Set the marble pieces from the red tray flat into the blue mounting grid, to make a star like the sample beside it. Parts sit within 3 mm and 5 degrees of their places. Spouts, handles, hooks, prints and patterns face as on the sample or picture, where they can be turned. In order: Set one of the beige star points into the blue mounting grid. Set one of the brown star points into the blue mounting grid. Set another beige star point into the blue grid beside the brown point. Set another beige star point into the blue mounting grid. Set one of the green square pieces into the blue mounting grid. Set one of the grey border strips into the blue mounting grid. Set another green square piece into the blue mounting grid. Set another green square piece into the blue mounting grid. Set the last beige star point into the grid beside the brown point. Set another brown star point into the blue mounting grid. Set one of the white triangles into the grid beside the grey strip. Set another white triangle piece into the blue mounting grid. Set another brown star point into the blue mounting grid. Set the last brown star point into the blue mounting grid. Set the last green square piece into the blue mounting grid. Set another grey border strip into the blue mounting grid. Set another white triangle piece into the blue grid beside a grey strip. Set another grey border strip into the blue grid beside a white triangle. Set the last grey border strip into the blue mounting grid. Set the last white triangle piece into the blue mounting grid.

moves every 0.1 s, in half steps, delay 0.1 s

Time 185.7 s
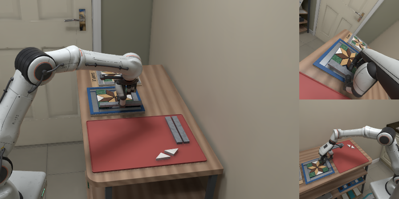C530 R479710599501600500480500598008t525546655i525586657m509564589r486560580l469560572e417620499

R494502501
R498500499
hold
R498498499
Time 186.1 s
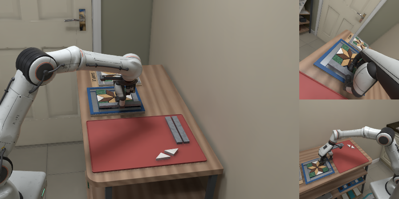C530 R478711600501600500479500598008t525546655i525586657m509564589r486560580l469560572e418620499

hold
hold
R498500496500498500500
R498504496500496500500
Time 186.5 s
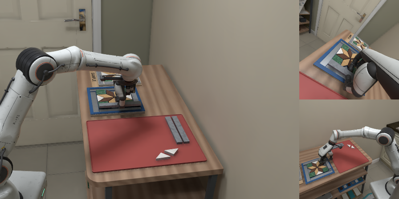C530 R478712600501600500479500598008t525546655i525586657m509564589r486560580l469560572e418620499

R500510497
R500514497
R498514496
R498512499
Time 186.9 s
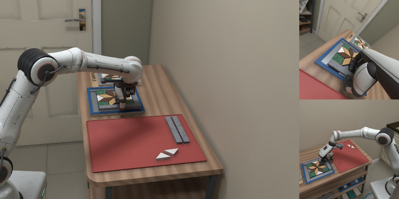C530 R478715599500600500478500597008t525546655i525586657m509564589r486560580l469560572e419621500

R498506499
R498504499
hold
hold
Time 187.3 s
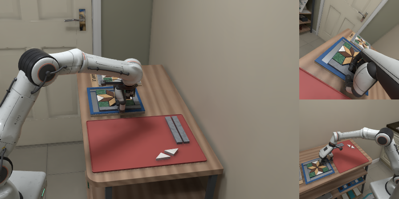C530 R479717599501600500478500597008t525546655i525586657m509564589r486560580l469560572e419621500

hold
hold
hold
R497496497
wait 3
Rt500503499i501496498
Rt501500500i500499500
Rt500499500i500501500
Rt500498500i500502500
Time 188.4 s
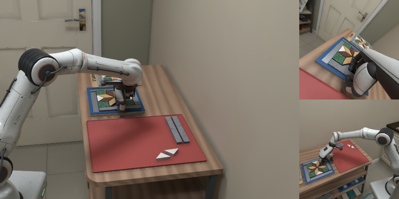C530 R478717599501600500478500598008t525546655i525586657m509564589r486560580l469560572e419621500

Rt500497500i500503500
Ri500504500m500499506r500500504l501497503
Rt500499500i499503500m500499508r500498505l500498504
Rm500499508r500496506l501497508
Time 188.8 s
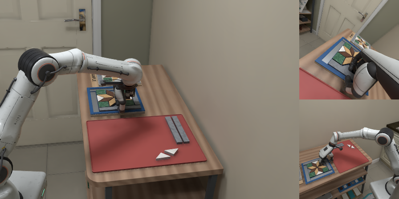C530 R478716599501600500478500597012t525543655i525589657m509563592r486560581l469558574e419621500

R498494499m499500509r500498507l501499505
R498488499m499500508r500500506
R500480497m500500503r500500506l500500502
R501478493m500500503r500500503l500500502
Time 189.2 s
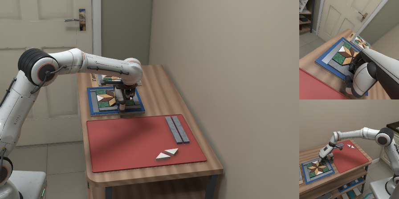C530 R478715599500600500478500597012t525543655i524591657m509562603r486557590l469557580e418621500

R507478482r500500503l500500502
R514480470r500500502l501500502
R523484457m500500502l501500502
R531490443500498500500
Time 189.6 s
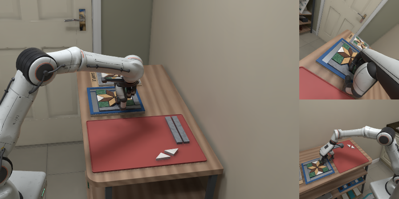C530 R481711595501600501478500597012t525543655i524591657m509562604r486557593l469556583e418619496

R539494431l500499502
R546496419
R547498414499498502500
R545498413
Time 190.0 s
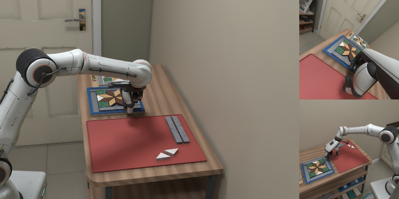C530 R490710579501600501477499597012t525543655i524591657m509562605r486557594l469555585e421618490

R548498413l501500500
R547498414
R547498414497498500500
R547498414
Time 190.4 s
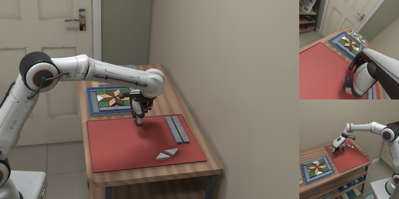C530 R501710560500600501476499597012t525543655i524591657m509562605r486557594l470555585e425619484

R548500413497498500500
R548500413
R546498416500498500500
R547500414
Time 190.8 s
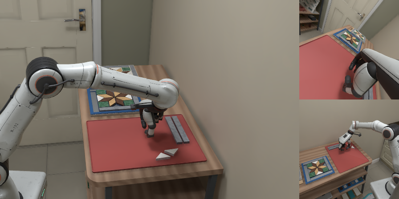C530 R512710541501600501474499597012t525543655i524591657m509562605r486557594l470555585e430621479

R544504417497498500500
R540508426
R530512444
R523516457
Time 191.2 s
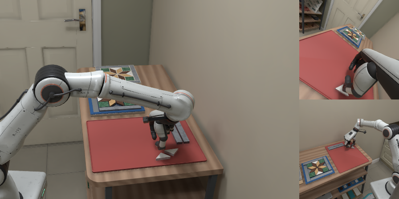C530 R521711526500600501473499596012t525543655i524591657m509562605r486557594l470555585e435624475

R515516469
R509514479
R503510490
R501506496
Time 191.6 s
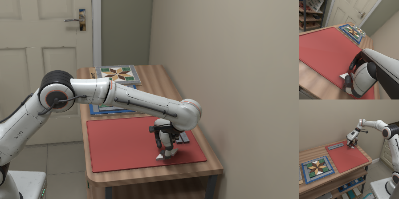C530 R525715519500600500473500596012t525543655i524591657m509562605r486557594l470555585e439627473

hold
hold
hold
R498504499t500496500i500503500
R498512499
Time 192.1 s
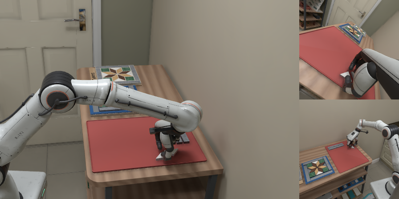C530 R525716518500600500473500596012t525543655i524591657m509562605r486557594l470555585e440627473

R498516499
R497512500
R497506500
R498504499
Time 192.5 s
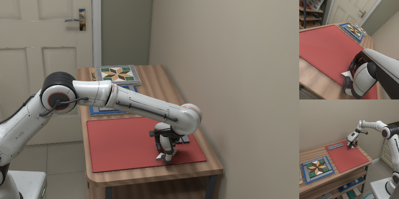C530 R525719519500600500473500596017t525539655i524594657m509562606r486557594l470555585e440628473

hold
hold
hold
Rt500508500i501494500
hold
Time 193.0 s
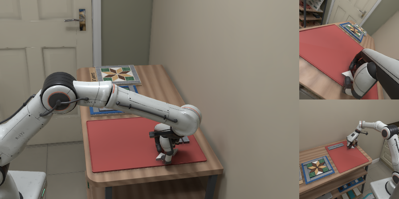C530 R525720519500600500473500596017t525539655i524594657m509562606r486557594l470555585e440628473

hold
Rt500498499i500499499
Rt500501498i500496498m500500498r500500499l500500499
Rt500503497i500494497m500499495r500500496l500500496
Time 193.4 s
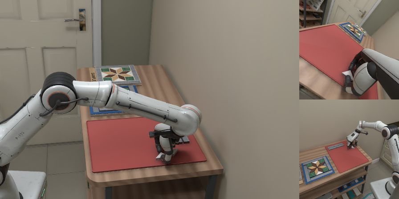C530 R525720519501600500473500596011t524543655i525590657m509562605r486557594l470555585e440628473

Rt501506497i501493497l501500496
Rm500500495r500500496l501501496
Rt501506498i501494498m500500495r500500496l501501496
Rt500504499i500496499r500500496
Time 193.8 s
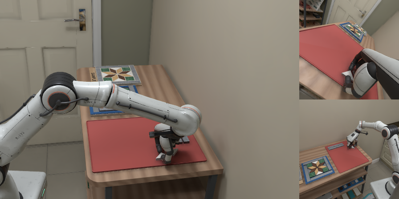C530 R525720519500600500473500596011t525543655i525589657m509562599r486557589l470556580e440628473

R498494499i500497499m500500496r500501496l500501497
R498488499m500501496r500501497l500501497
R497478500
R495466503r499502498l500501499
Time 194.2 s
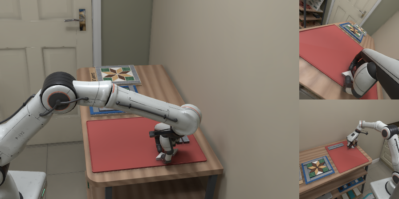C530 R525718519501600500473500596012t524543655i525589657m509562594r486557585l470557576e440627473

R489462514
R482466529
R472474544
R462480559
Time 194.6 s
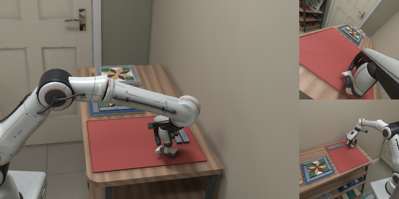C530 R522711524501600500473500596012t524543655i525589657m509562593r486559583l469558575e436624475

R455488574500502500500
R449494585
R446496588i501496498
R444498591503502500500i501495498r500501499
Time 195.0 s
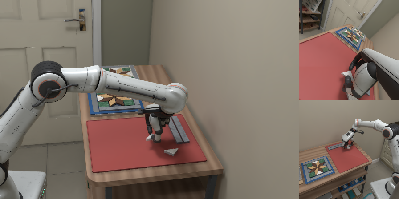C530 R512709541500600499474501597012t524543655i525589657m509562593r486559583l469558575e429621481

R444498591503504500500t500505498m500501498r500501498l500500498
R445498589t501506498i501494498m500501497r500501497l500501498
R445496589503502500500t501507497i501494497m500501497r500501497l500501498
R445496592i501493497
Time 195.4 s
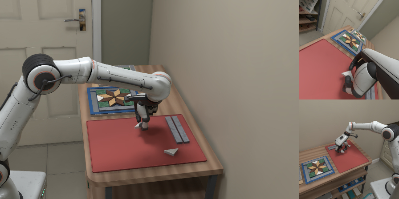C530 R502709559500600499476501597012t524543655i525589657m509563591r486560582l469559574e425619485

R445498589501502498500r499501499l501500499
R444498591
R444498591503502500500m500500499
R446498591
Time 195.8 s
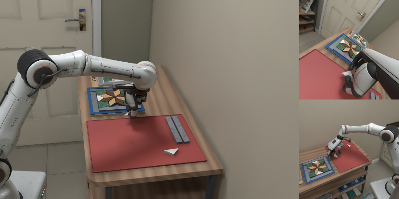C530 R488709582500600499477501597012t524543655i525589657m509564590r485561580l469559573e419619493

R450500586503502500500
R455502574
R463506558504502498500
R473508545
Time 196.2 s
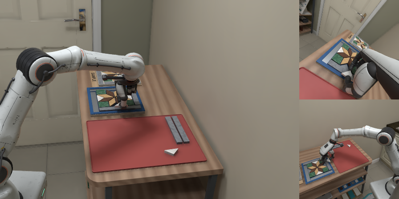C530 R478710600500600499478501598012t524543655i525589657m509564589r485561580l469559573e417620500

R482510532503502500500
R489508517
R494504508i501494497r500501499
R496502502t500504498i501496498
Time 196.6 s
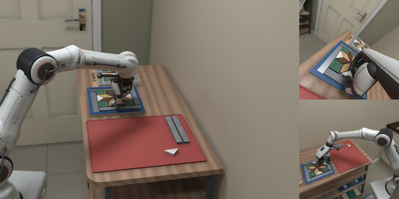C530 R474712606500600500479500598012t524543655i525589657m509564589r485561580l469559573e417621502

Ri501497499m500500502r500500501l500500501
Rm500500503r500499502l501499502
Rm500499504r500499503
Rt500503499l501499502
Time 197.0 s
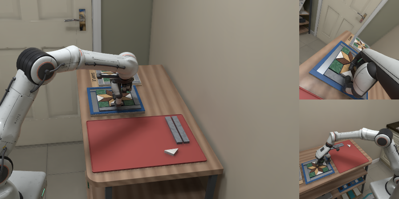C530 R474713606500600500479500598012t524543655i525589657m509563591r486560581l469559574e417621502

R498498499
hold
R498502499
R500504497
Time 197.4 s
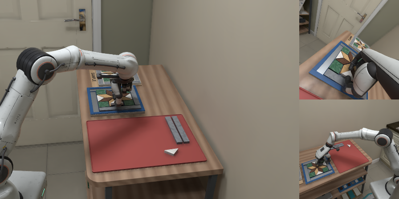C530 R474713607500600501479500598012t524543655i525589657m509563593r486560583l469558575e417622502

R500508497500498500500
R498508499
R498510499
R498506499
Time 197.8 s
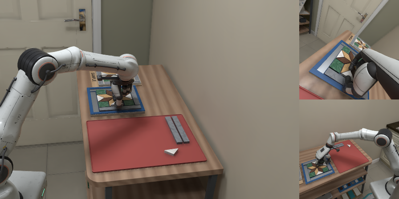C530 R474715607500600500479500598012t524543655i525589657m509563593r486560583l469558575e418622503

R500504497
hold
Rt501504499
R498502499t501505498i500496498
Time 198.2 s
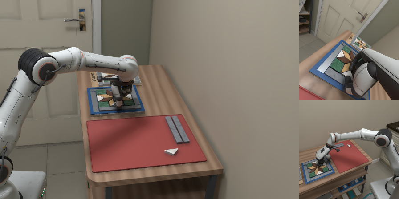C530 R474716607500600501479499598012t524543655i525589657m509563593r486560583l469558575e418622503

Ri500495498m500501498r500501498l501501499
Rt500506498m500501497l500501498
Rt500503499i500497499m500500499r500500499l500500499
Rt500501500i501500500m500499502r500499501l500499501
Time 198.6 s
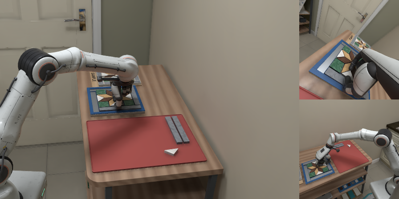C530 R474716607500600501479499598013t524542655i525588656m509563591r486561581l469559574e418622503

Rt500499500i500501500
Rt500498500i500502500
Rt500497500i500503501
Rt500496500i500504501
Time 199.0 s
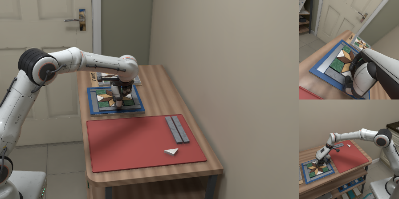C530 R474716607500600500479500598014t524541655i525589656m509562593r486560583l469558575e418622503

Rt500496500i500505501
Rt500496500i499505501
hold
Ri499503501
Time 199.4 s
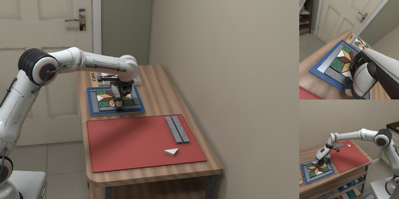C530 R474716607500600501479500598020t524537655i525593656m509562593r486560583l469558575e418622503

R498496499i499503501
R498490499
R500482497500502500500t500502500
R501476496i500499500m500500504r500499503l500500502
R506478492500506500500t500503500m500499508l501497504
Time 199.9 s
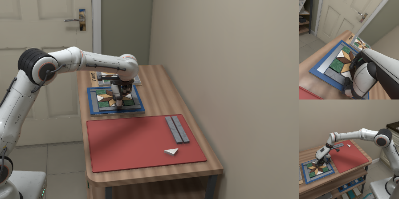C530 R474714607500600500479500598021t524537655i524595657m509562593r486559583l469558575e417622502

R515480489500512500500m500500508l501497505
R524484483500516500500m500500507r500500503l501498504
R533488475500522500500m500500504r500500503l501499503
R540494470500528500500m500500503l501500503
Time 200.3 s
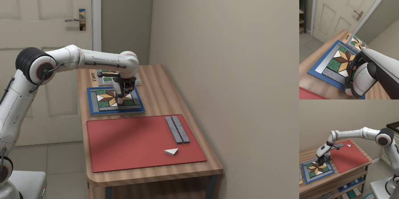C530 R478710605500600500487500599018t524539655i524594656m509562602r486558586l469555580e417620500

R545496467501534498500r500500503
R548498467500536497500m500500501r500500503l501500502
R549498465498534499500r500500503l500501502
R549498468498534499500r500500503
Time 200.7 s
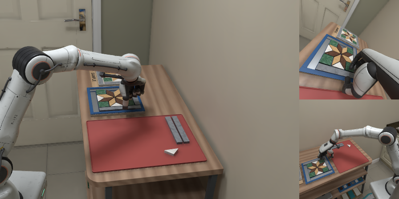C530 R489710597500600501515500599017t524539655i524594657m509562605r486558591l470555583e416618496

R548496467500534497500r500499502
R548498467500534497500
R549498465500536497500r500499501
R549498465500536497500
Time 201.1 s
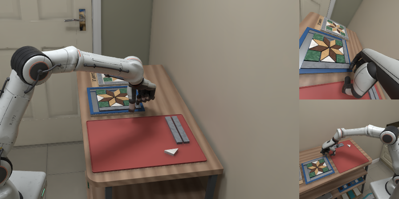C530 R500710590500600501541500591017t524539655i524594657m509562605r486558593l469556584e416617493

R548496467498534499500
R548498467498534499500
R549498465500536497500
R548498467500534497500
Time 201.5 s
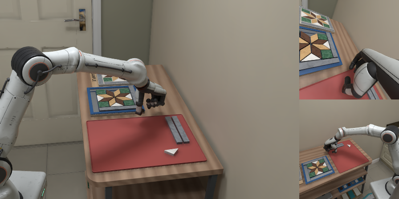C530 R512710583499600501564500577017t524539655i524594657m509562605r486557594l470556584e417617492

R548498467498534499500
R548498467498534499500
R551498467497536497500
R548498467497536497500
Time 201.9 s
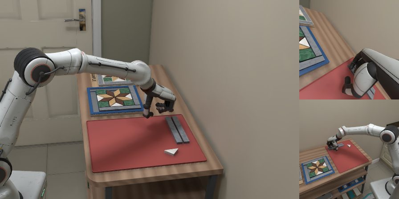C530 R523710576499600501582500557017t524539655i524594657m509562605r486557594l470556584e419618493

R548498467498534499500
R547502468500532497500
R541508472498530496500
R531512478497522497500
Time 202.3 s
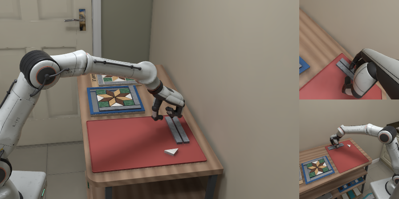C530 R533710570500600502593500537017t524539655i524594657m509562605r486557594l470556584e422620493

R521516484498516499500
R516516487498512499500
R509514492498508499500
R504510495498504499500
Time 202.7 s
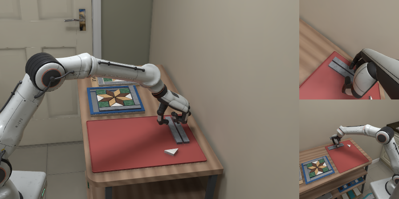C530 R539714566500600501597500523017t524539655i524594657m509562605r486557594l470556584e426623496

R500506497
hold
hold
hold
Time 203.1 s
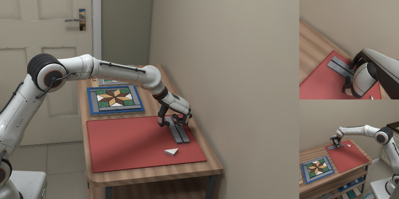C530 R539715566501600500598499521017t524539655i524594657m509562605r486557594l470556584e426624496

R500504497t500501500i500499500
R500512497t500502499i500497499m500500499r500500499
R497514497t500502500i500498500m500500501r499500500
R497512497t500501500
R498506499t500503499i501497499m500500499r500500498l501500498
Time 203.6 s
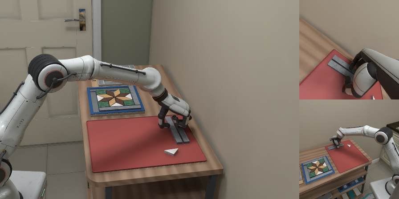C530 R540718565501600500598499521015t525541654i524592656m509561605r486557593l469556584e427624496

R498506499t500499500i500500501m500501500r500500501l501500500
R497506497t500501499i500498500m500500499r500500499l501500500
Rt500503499i500496499m500500496r500501497l500501497
Rt500506498i500495499r500500496l501500496
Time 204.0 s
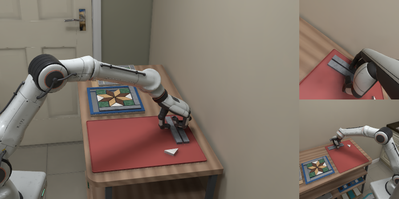C530 R540718565501600500598499521013t525542654i525590655m509562604r486557593l470556584e427624496

Ri501495499m500500495r500500496l501501496
Rt500502500i500498501m500500495r500500496l501501497
R497504497t500502500i500497500r500501496l501501497
Rt500503500i500497500m500500496r500501496l500501497
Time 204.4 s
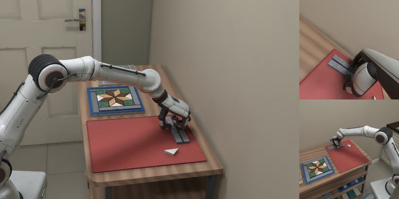C530 R540719565501600500598499522005t525547653i526586654m509562598r486557587l470557579e427624496

Rt500504500i500497500m500500496r500501496l500501497
Ri500497500m500500496r500501496l500501497
Rt500503499i500497500m500500496r500501496l500501497
Rt500500501i500499501m500501497r499501497
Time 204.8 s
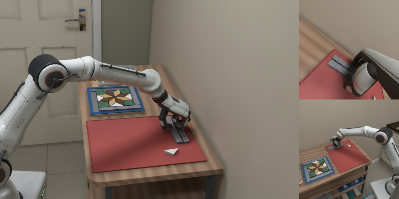C530 R540719566501600500598499522001t525550653i526583654m509562593r486558583l470558575e427624496

R496498499m500501500r499501500l501500500
R494488498t500500501i500499501m500501503r500501502l501499502
R493470499m500500504r500500503l501499503
R489454504t500502500i500498500
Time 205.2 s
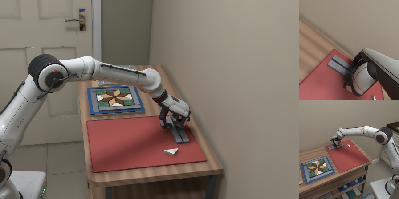C530 R540718565501600500598499521000t525551653i526582655m509563592r486559582l470558574e427624496

R480454509t500499501i500502502m500499505r500499504l501499504
R481474508t500503501i500498502m499499511r500498510l500498508
Rt500503501i500497501
Rt500504500i500495500l500499505
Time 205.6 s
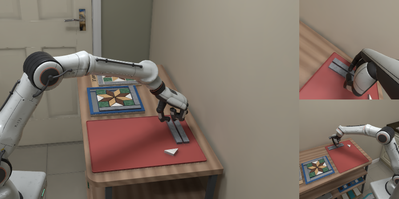C530 R536710567501600500598499521000t525552654i526582657m509561601r486557590l470556582e423622495

Rt500504500i501495500m500501502
Rt500498500i500502500
R500500497t500491501i499508500
R501504496t500487500i498512499
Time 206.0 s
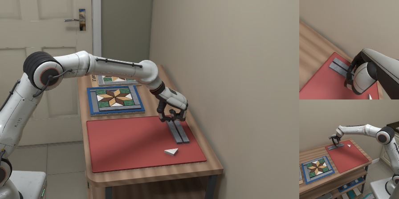C530 R536711567501600500598499521000t525555654i526579657m509562605r486557594l469556584e424622495

R505510494
R508514494
R508514494
R505510494
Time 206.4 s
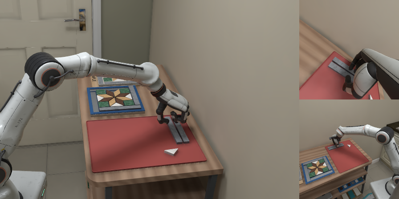C530 R538713566501600500598499522011t525543654i525590656m509562605r486557594l469556584e425623496

R504506495
R501504496
R500500497
hold
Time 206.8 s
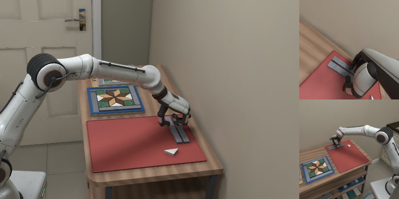C530 R539716566500600500598500521012t525543654i525590656m509562605r486557594l469556584e426623496

hold
R500504497
R500512497
R498514496500498500500
